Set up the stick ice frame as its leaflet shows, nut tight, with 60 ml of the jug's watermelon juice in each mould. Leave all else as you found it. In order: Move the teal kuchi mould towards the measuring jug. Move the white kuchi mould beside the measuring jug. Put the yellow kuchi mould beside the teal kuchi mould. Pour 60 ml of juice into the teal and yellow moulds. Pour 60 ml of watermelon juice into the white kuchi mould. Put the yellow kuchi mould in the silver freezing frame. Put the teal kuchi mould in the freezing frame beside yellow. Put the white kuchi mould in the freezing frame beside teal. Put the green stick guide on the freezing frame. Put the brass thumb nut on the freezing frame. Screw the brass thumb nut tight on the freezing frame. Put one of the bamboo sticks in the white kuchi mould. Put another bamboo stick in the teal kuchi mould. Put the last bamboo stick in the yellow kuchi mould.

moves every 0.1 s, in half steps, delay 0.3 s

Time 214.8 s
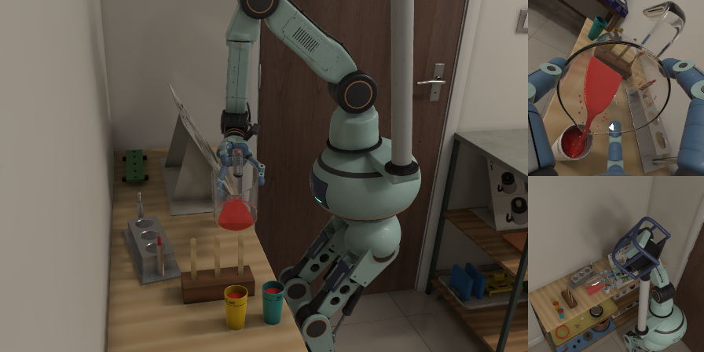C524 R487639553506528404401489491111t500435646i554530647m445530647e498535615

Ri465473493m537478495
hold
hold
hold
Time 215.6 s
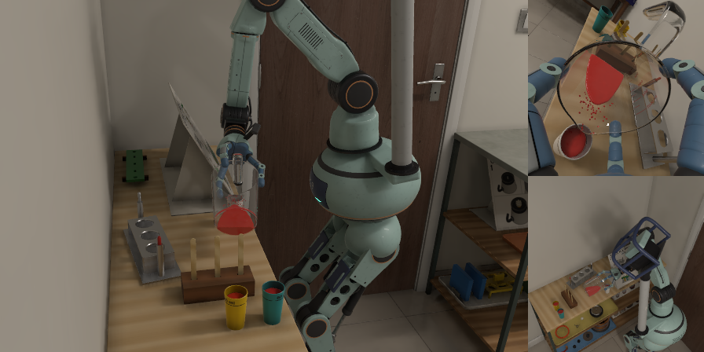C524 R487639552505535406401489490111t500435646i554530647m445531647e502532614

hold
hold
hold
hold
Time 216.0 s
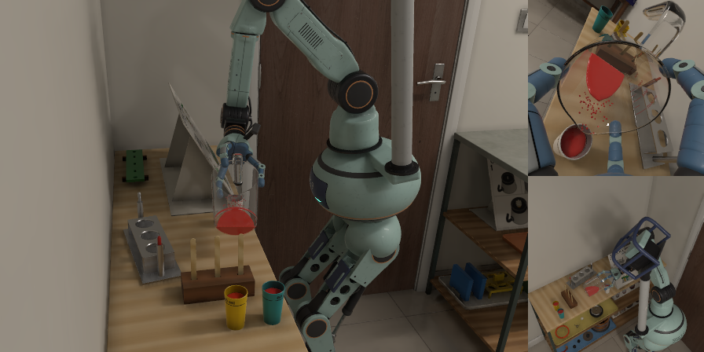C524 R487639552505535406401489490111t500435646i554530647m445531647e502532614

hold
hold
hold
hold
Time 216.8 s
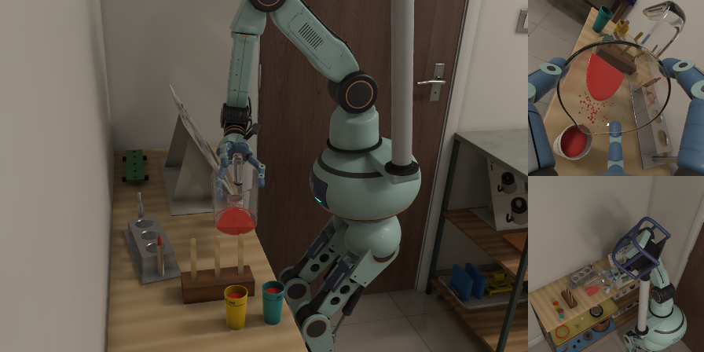C524 R487639552505535406401489490111t500435646i554530647m445531647e502532614

R500496503490500498500
R500498506490500498500
R498500507492500500500
R500500506492500500500
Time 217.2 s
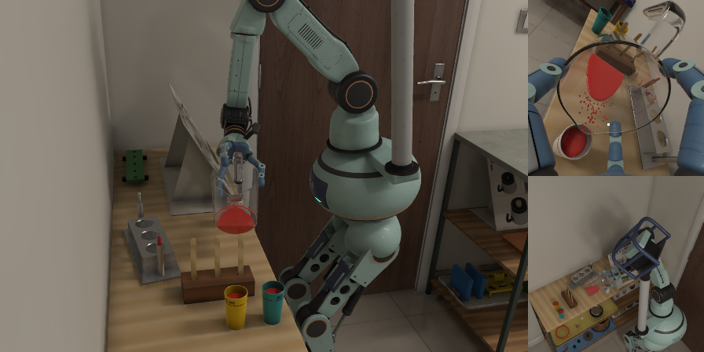C524 R487638552506532405401489491111t500435646i554530647m445531647e501533614

R500500503492500500500
hold
R500500500497500500500
R501500501
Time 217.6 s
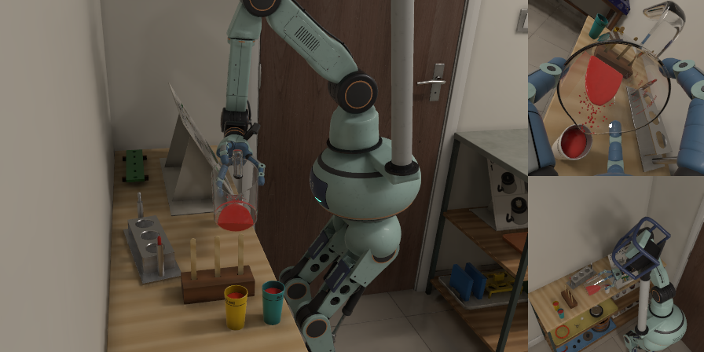C524 R487638553506526404401489491111t500435646i554530647m445531647e498536615

hold
hold
hold
hold
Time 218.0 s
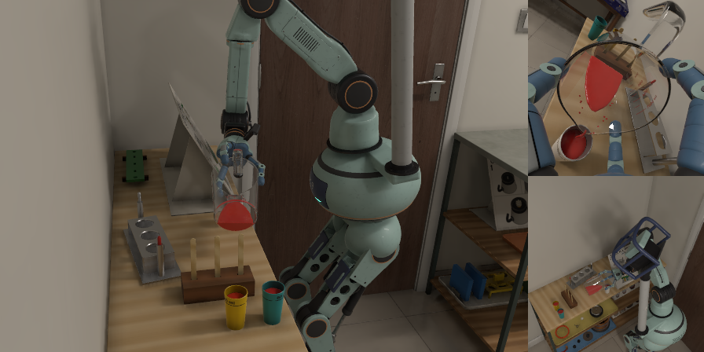C524 R487638553505526404401489491111t500435646i554530647m445531647e497536615

hold
hold
hold
hold
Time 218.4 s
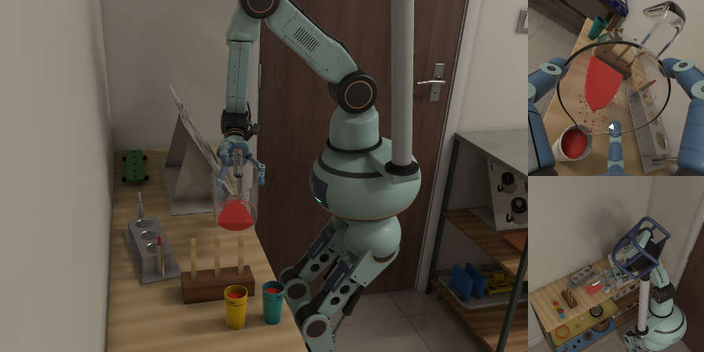C524 R487638553505526404401489491111t500435646i554530647m445531647e497536615

hold
hold
R499498496506500500500
R500498492511500500500m536477495
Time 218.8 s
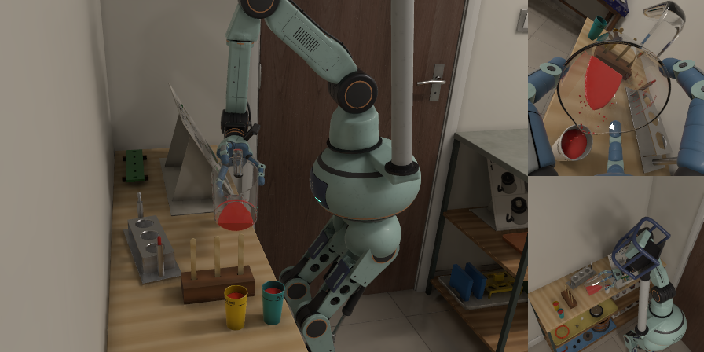C524 R487638553505526404401489491111t500435646i554530647m445531647e497536615

R502496490514500500500
R502498493514500500500
R502498496510500502500
hold
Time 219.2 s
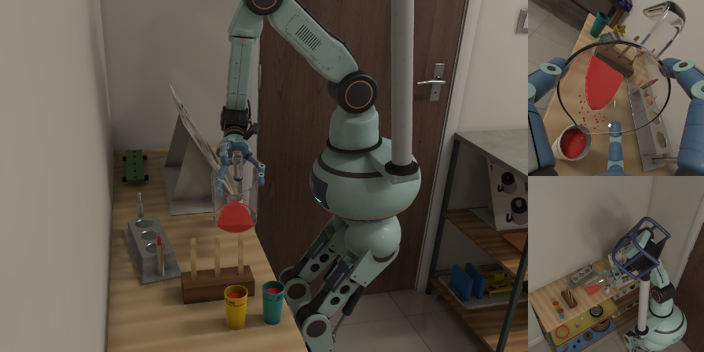C524 R487638552506533406401489490111t500435646i554530647m445530647e501532614

hold
hold
hold
hold
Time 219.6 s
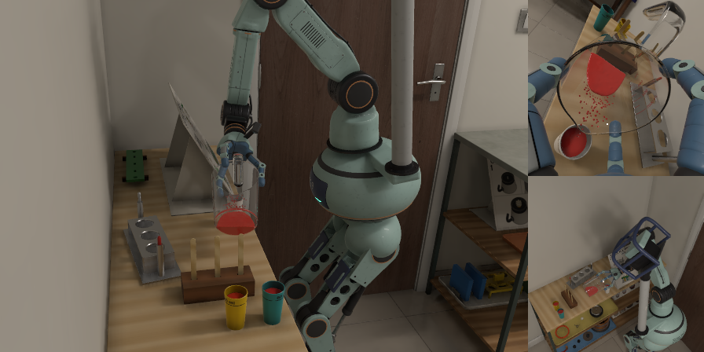C524 R487638551505537407401489490111t500435646i554530647m445530647e504530613

hold
hold
hold
hold
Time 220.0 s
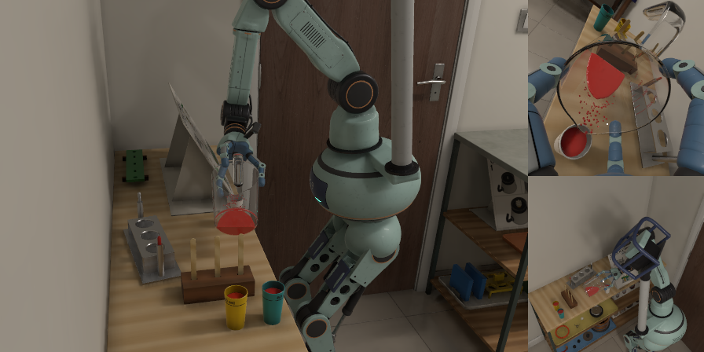C524 R487638552505537407401489490111t500435646i554530647m445530647e504530613

hold
hold
hold
hold
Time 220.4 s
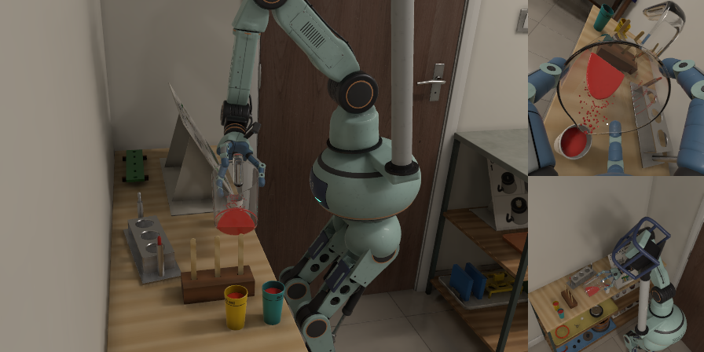C524 R487638552505537407401489490111t500435646i554530647m445530647e504530613

hold
hold
hold
hold
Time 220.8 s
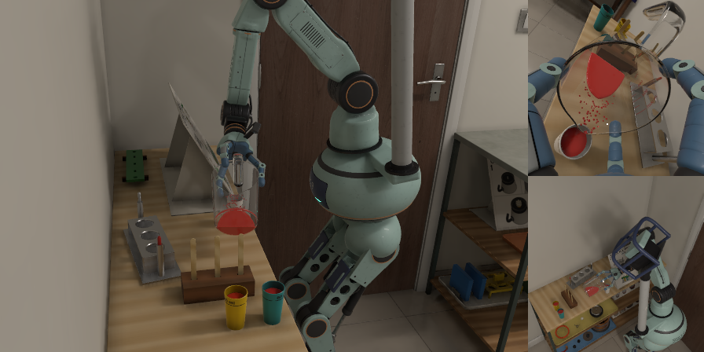C524 R487638552505537407401489490111t500435646i554530647m445530647e504530613

hold
hold
hold
hold
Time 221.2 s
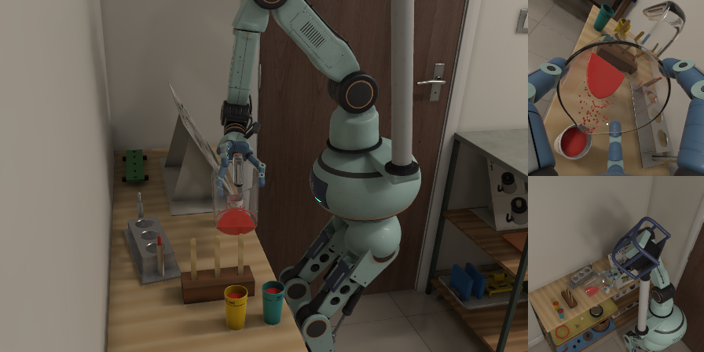C524 R487638552505537407401489490111t500435646i554530647m445530647e504530613

hold
hold
hold
hold
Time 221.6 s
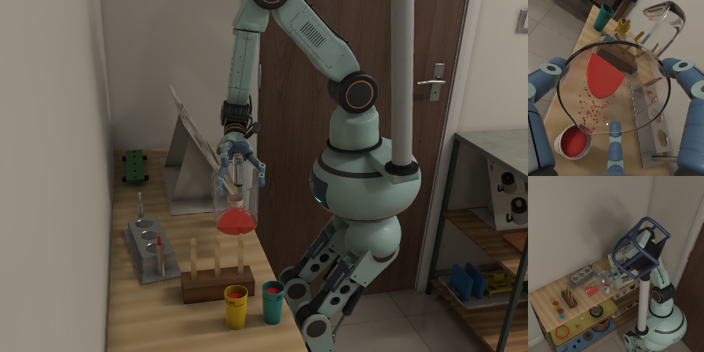C524 R487638552505537407401489490111t500435646i554530647m445530647e504530613

hold
hold
hold
hold
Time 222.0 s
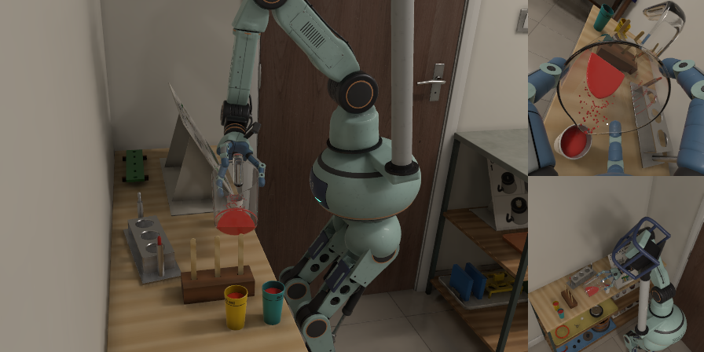C524 R487638552505537407401489490111t500435646i554530647m445530647e504530613

hold
hold
R499490499503500500500
R497482494508500500500
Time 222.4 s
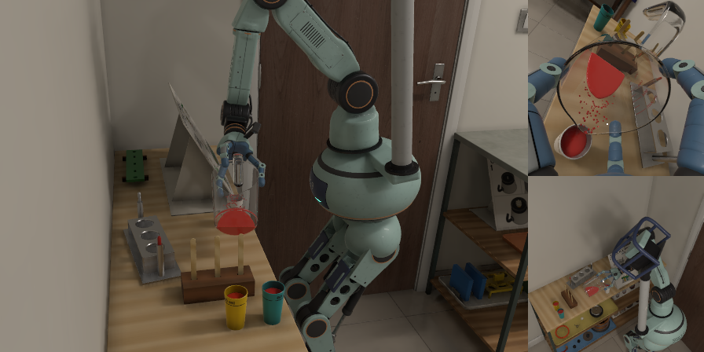C524 R487638552505537407401489490111t500435646i554530647m445530647e504530613

R499482490514498500500
R499488484521496502500
R498492480525496503500
R496492479528496504500
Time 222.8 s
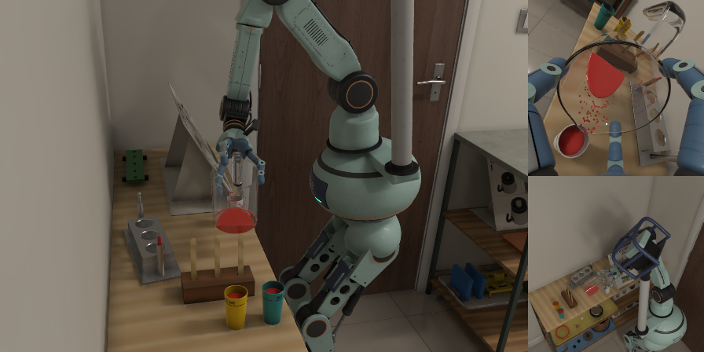C524 R487636550506545411401490488111t500435646i554530647m445530647e509526613

R498494480531496504500
R498494480534496504500
R498496477532496502500
R496494476531496504500
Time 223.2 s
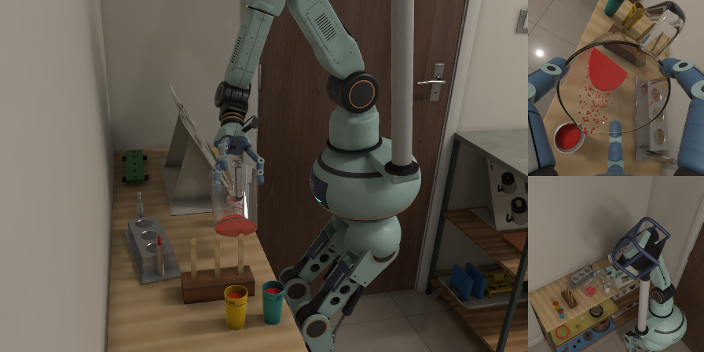C524 R486635546508562422402490483111t500435646i554530647m445530647e519519610

R498496477530496505500
R498496477531496506500
R499496479532496505500
R498496477531496504500
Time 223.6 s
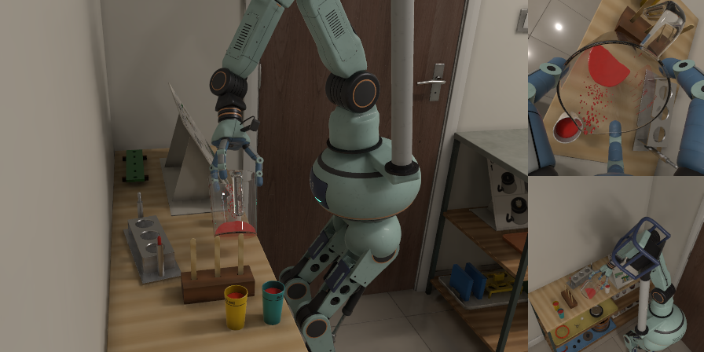C524 R486635542508580440403493477111t500435646i554530647m445530647e525516608

R498496477531496504500
R499498476532496505500
R501498477531498506500t501533499i464474493m535477494
R499500479531498506500
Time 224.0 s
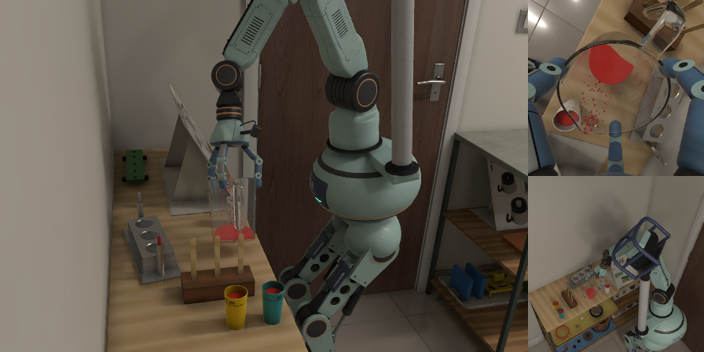C524 R485635538507592461404496472111t500434646i554530647m445530647e528516603

R499502479531496506500
R498504480531496506500
R499518482525498506500
R500532486518498505500
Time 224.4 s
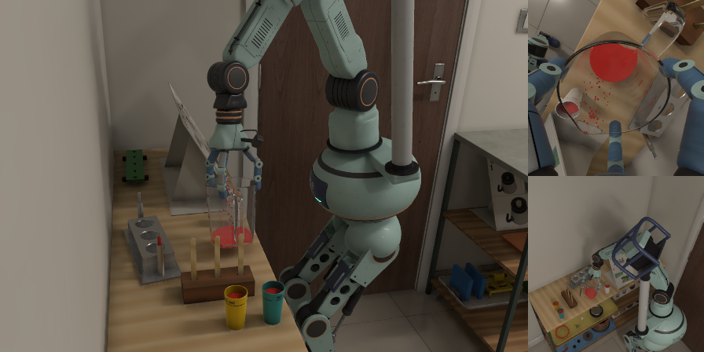C524 R484636534503599485405498469111t500434646i554530647m445530647e527519595

R500534494510498502500
R500528500
R500514500500500500500
R500504500
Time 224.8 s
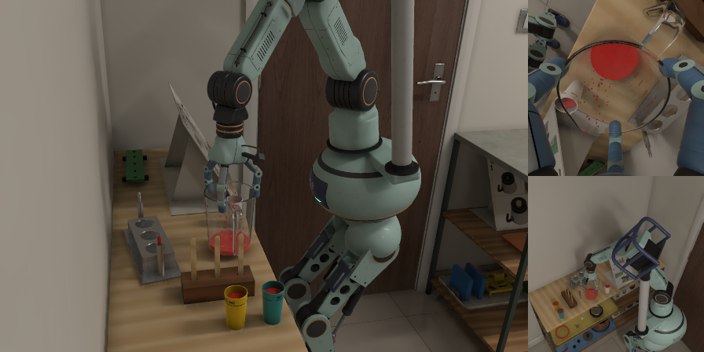C524 R484642531500600500406500467111t500434646i554530647m445530647e525524587

hold
hold
R500502500t500517501i481487499m518488500
Rt500501500i500500501m500500501
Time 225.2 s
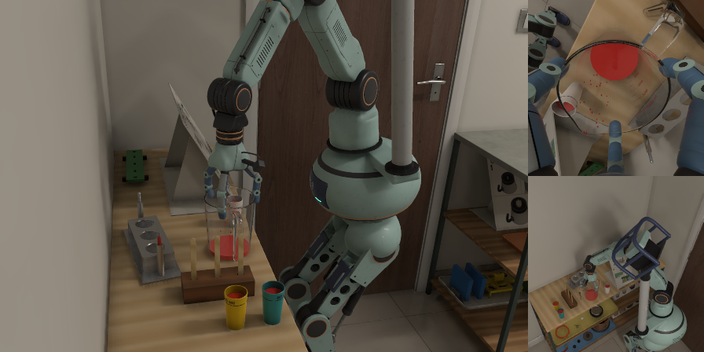C524 R484643531500600500406500467111t500434646i554529647m445530647e524525586

Rt500498500i502501500m498501500
Rt500496500i503502500m497502500
Rt500491500i508505500m492505500
Ri509506500m491506500
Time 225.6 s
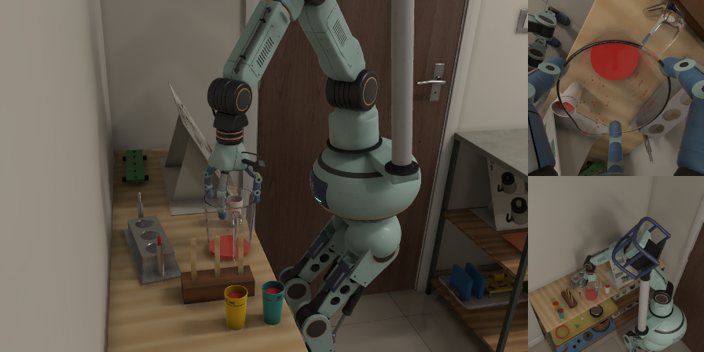C524 R484643531500600500406500467116t500432646i556531647m443532647e524525586

Rt500497500i506504500m495504500
hold
Ri499501500
hold
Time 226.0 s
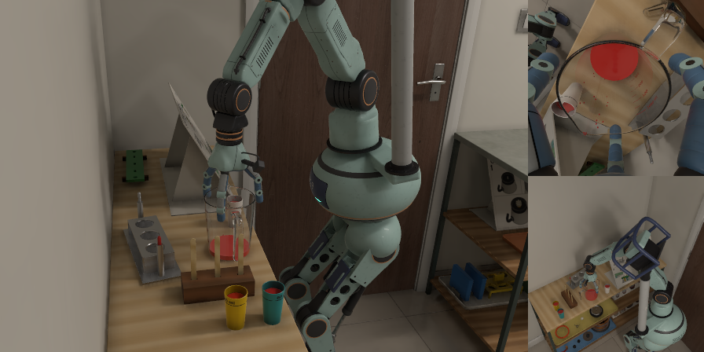C524 R484644531500600500406500467134t500424646i565536647m435537647e524525586

R500494500
R500484500
R500472500
R500462500
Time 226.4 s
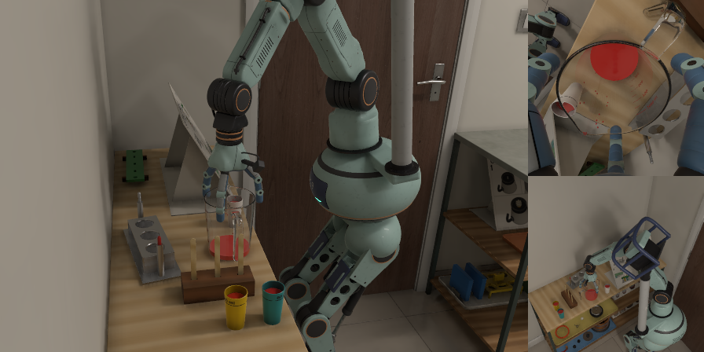C524 R484643531500600500406500467133t500425646i564537647m435537647e524525586

R500462500
R500470500
R500482500
R500492500
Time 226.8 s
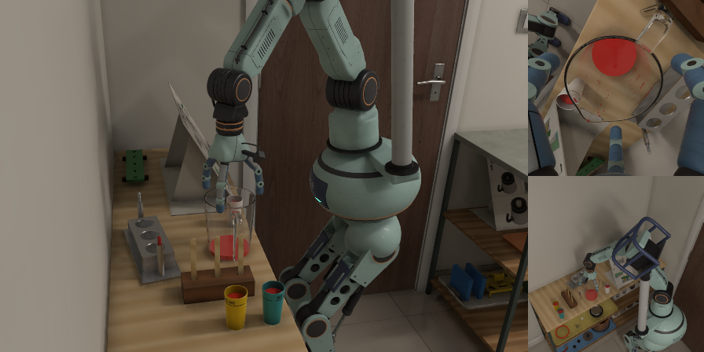C524 R484635531500600500406500467133t500425646i564537647m435537647e526523589

hold
hold
hold
R503496483500496500500t500512501i491494500m509495500
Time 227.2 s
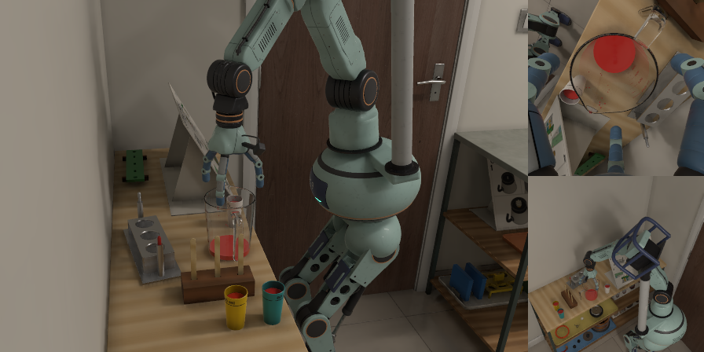C524 R484634531500600500406500467133t500425646i564537647m435537647e527522589

R505490462497492503500
R509484437494486506500t500510500i491494500m509495500
R511482418493480507500t500505500i491495500m509495500
R514484404493476507500t500503500i490495500m509495500
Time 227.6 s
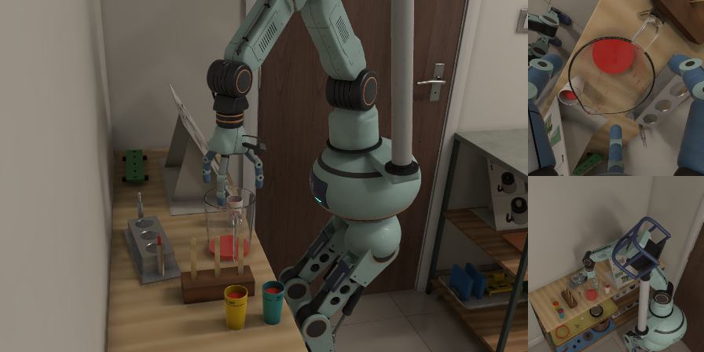C524 R484633528499600499407499464117t500434647i557533647m442533647e527522588

R514486396491476508500t500504500i490495500m509495500
R514492396491476508500t500507500i490494500m509494500
R514500393491476508500t500508500i490494500m510494500
R514512396490474510500t500509500i496497500m510494500
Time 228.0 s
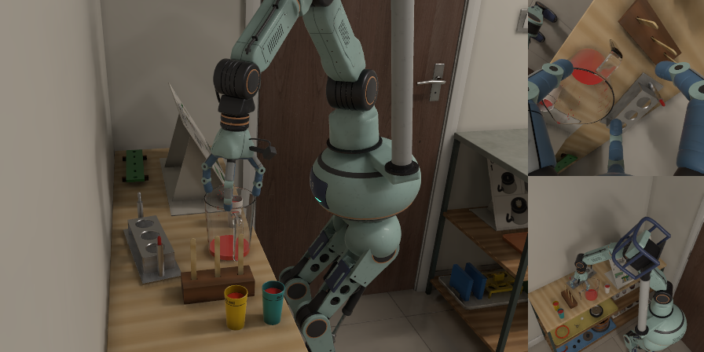C524 R487629505494600493415491448094t500441647i545526647m453527647e528527579

R513524397488474508500t500508500i496497500m504498500
R512540406488474508500t500508500i497498500m504498500
R511556413490474510500t500501499i495497499m505497499
R509564425490476510500t500510498i484491496m517490496
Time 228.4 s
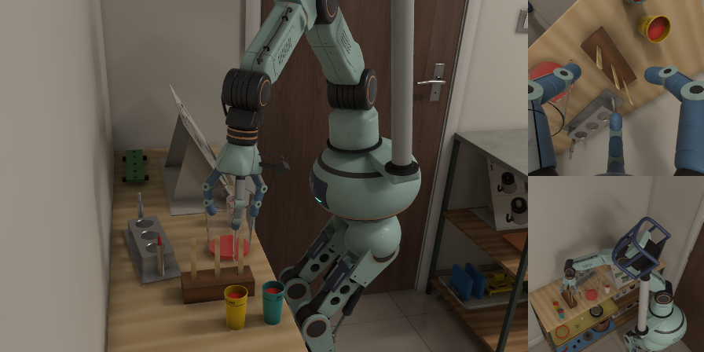C524 R489631485491599486426484435076t500451647i539522647m462521647e529537567

R507564438490478507500t500504499i496498499m504498499
R505550456491484505500t500514498i488493497m512493497
R502536473496490504500t500500501i508505502m491505502
R500518489497494503500
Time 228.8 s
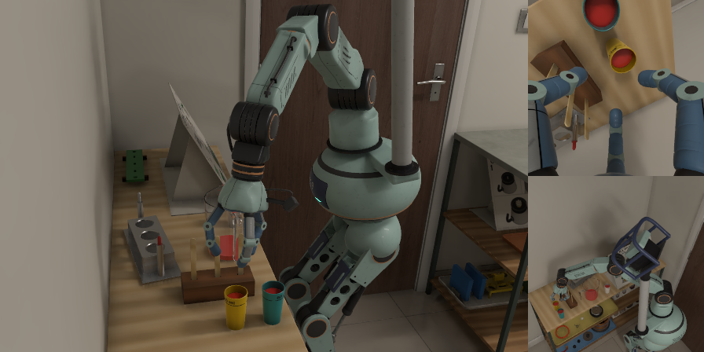C524 R491645467488597478441475423054t500459646i528516645m472516645e529549556

hold
hold
Rm499501500
R499502499t500505500i496497500m505497500
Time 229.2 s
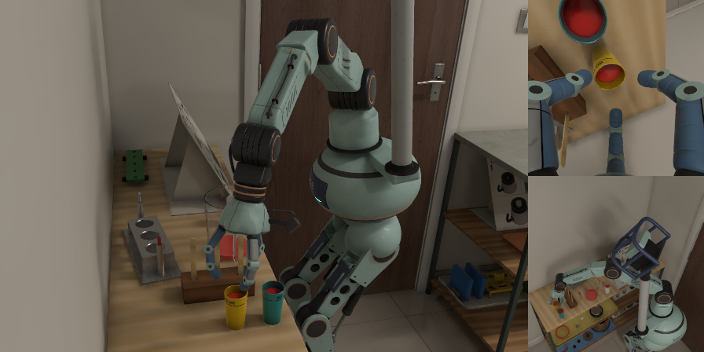C524 R492649464487596476444473421064t500460647i534520647m466520647e528553554

R499514499m505497500
R500526500t500505500i495497500m505497500
R500536500t500505500i495498500m505497500
R501542499499502499500t500505500i495498500m505497500
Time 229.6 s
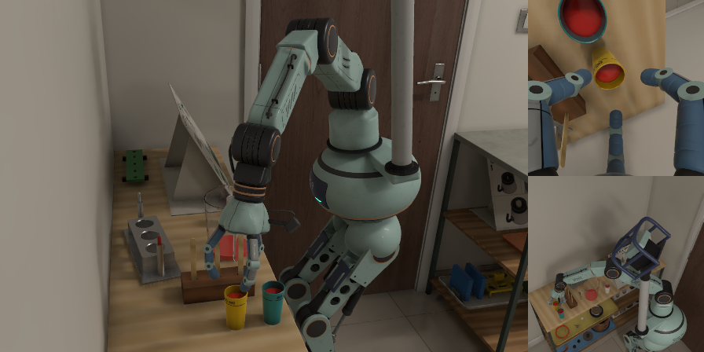C524 R491651464487596476444473422057t500464647i532518647m469518647e528554553

R500538497t500505500i495497500m505497500
R500530500t500505500i495497500m505497500
R500516500t500505500i495497500m505497500
Rt500503500i498499500m505497500
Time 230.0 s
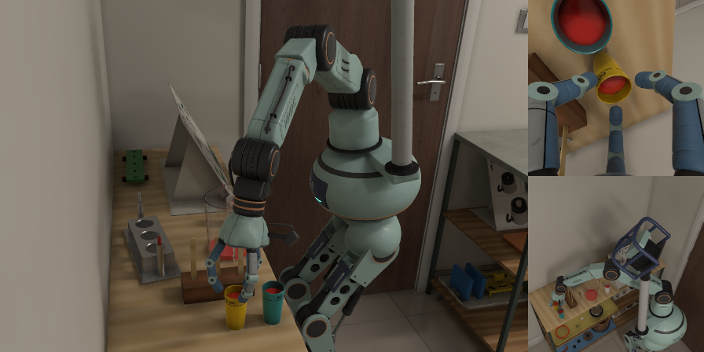C524 R492658464488596475443473422046t500469647i527516647m474515647e527558552

Rt500503499i496497498m504498498
Rt500506497i491495496m508495496
hold
R500498500t500506498
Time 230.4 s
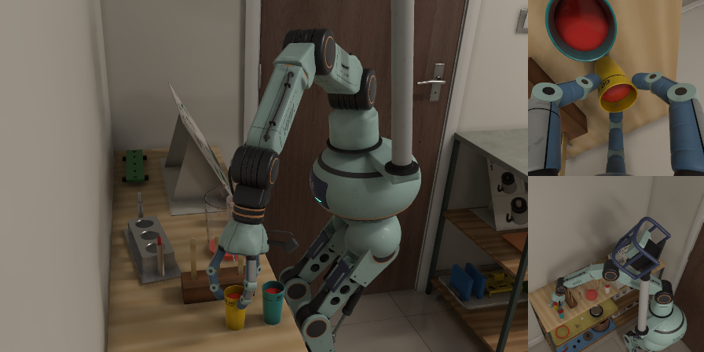C524 R491660464488596475443473422041t500471647i525515647m476514647e527559551

R500484500t500507498m509496497
R500466500t500508498i491494497
R499446501500504500500t500509497i490494496m511495496
R497432506500506500500
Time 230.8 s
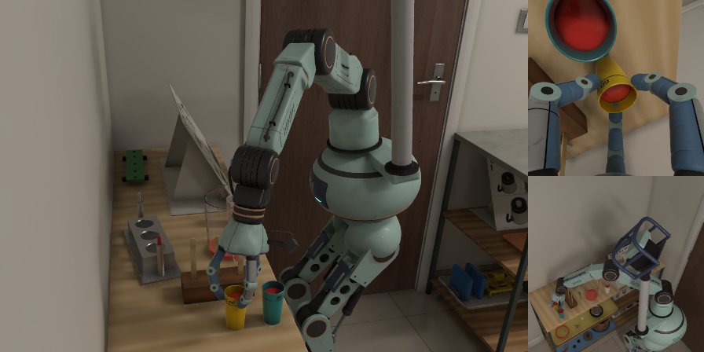C524 R491659464488596475443473422040t500472646i524514646m476513646e527558551

R494416506500510500500i489494496
R494408508501512499500m510494496
R491406511501514499500
R483410517500514500500
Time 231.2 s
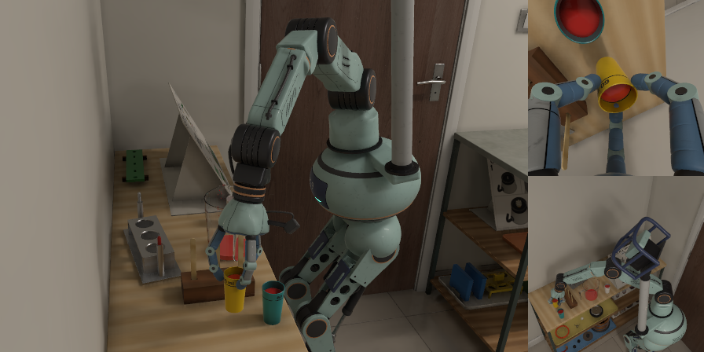C524 R491644464487596475440472425039t500472646i524514646m477513646e529551555

R468424530500516500500
R455436546500518500500
R443458557500518500500
R436478563501516499500
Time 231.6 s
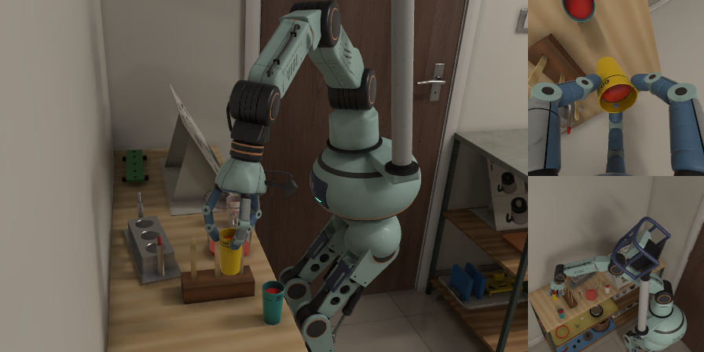C524 R487626469484596477432472432039t500472646i524514646m477513646e530543561

R433492566501514499500
R433498566501514501500
R433500566501514501500
R432500568500514500500
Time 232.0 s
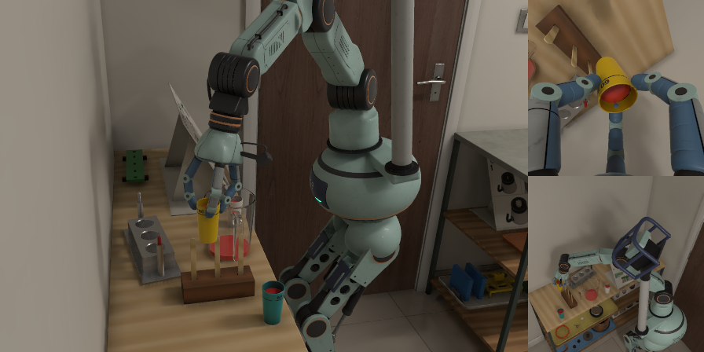C524 R474620482482596479424473441039t500472646i524514646m477513646e525537569

R432502568500514500500
R433506566501514501500
R438522562501516501500
R442540558500516500500
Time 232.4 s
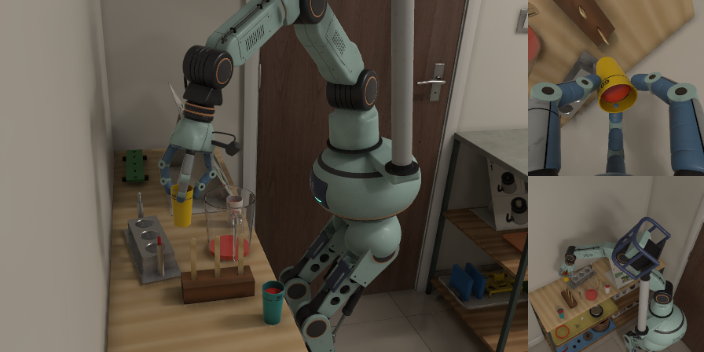C524 R459620497480596481418473449039t500472646i524514646m477513646e521534576

R454560547500516500500
R467574535501516501500
R481576518501514501500
R490568510500512500500
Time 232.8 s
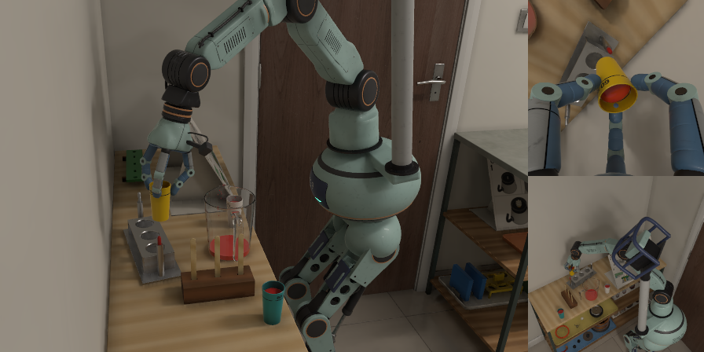C524 R447628509478596483413473459039t500472646i524514646m477513646e515535580

R496550507500508500500
R498534504500506500500
R499518501
Ri490493496m511495496
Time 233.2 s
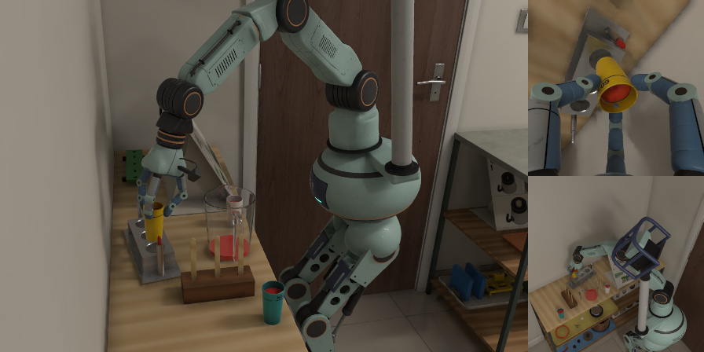C524 R444642512476596486410473466039t500472646i524514646m477513646e511541577

hold
hold
hold
hold
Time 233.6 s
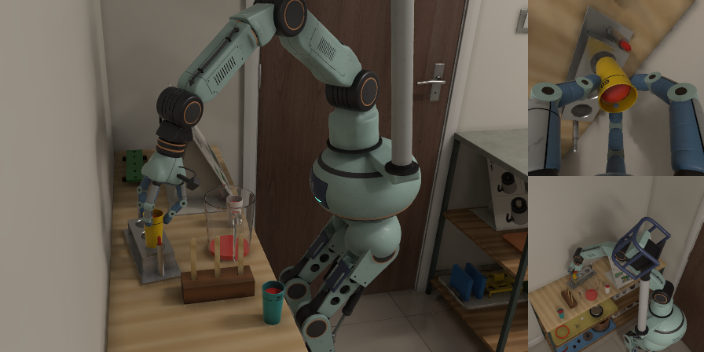C524 R444645513476596486409473468039t500472646i524514646m477513646e511542577

hold
hold
hold
hold
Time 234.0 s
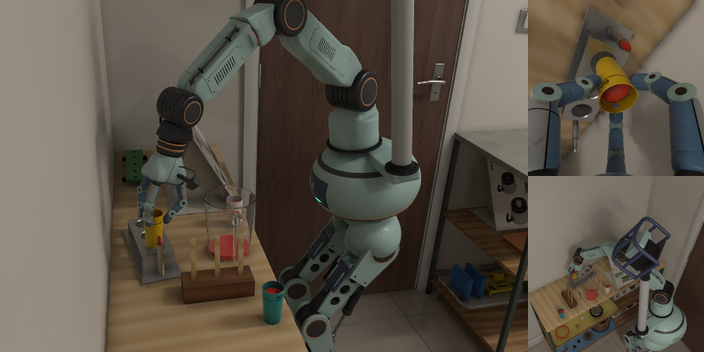C524 R444645513476596486409473468039t500472646i524514646m477513646e511542577

R501508501503500497500
R501520501504500493500
R500532500
R499536501
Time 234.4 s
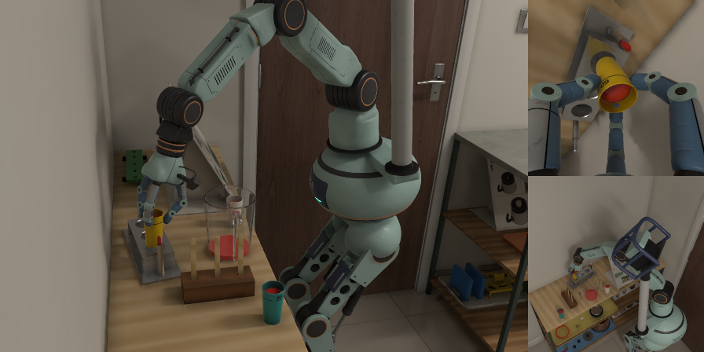C524 R444645513477596487409474467039t500472646i524514646m477513646e510542577

R500540503
R500538500
R500532500
R500524500
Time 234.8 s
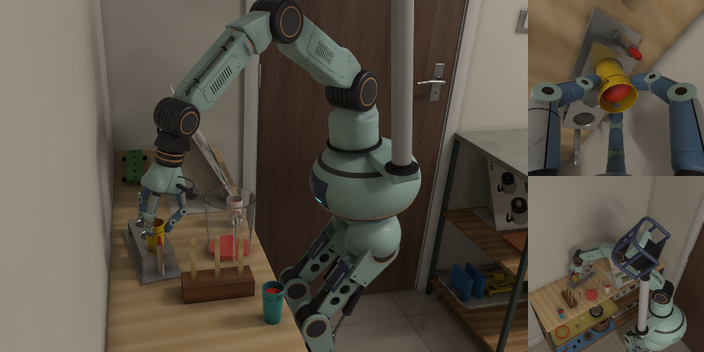C524 R444653513479597488409476467039t500472646i524514646m477513646e508547575

R500512500
hold
Ri489494496m511493496
hold
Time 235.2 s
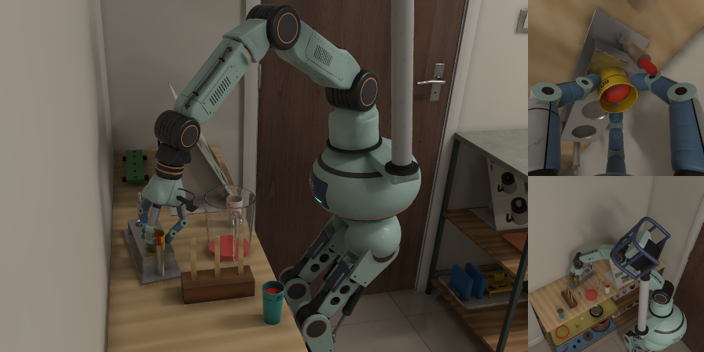C524 R444658513479597488409476467039t500472646i524514646m477513646e507549573

hold
hold
hold
hold
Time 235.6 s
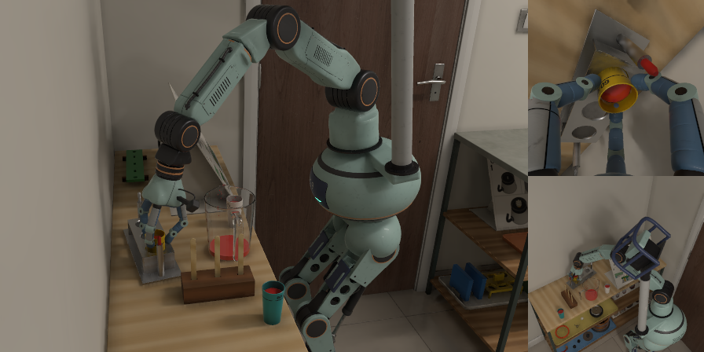C524 R444658513479597488409476467039t500472646i524514646m477513646e507549573

hold
Rt500507498i492495497m508495497
Rt500502499i497498499m503498499
Rt500499500i501501500m499501500
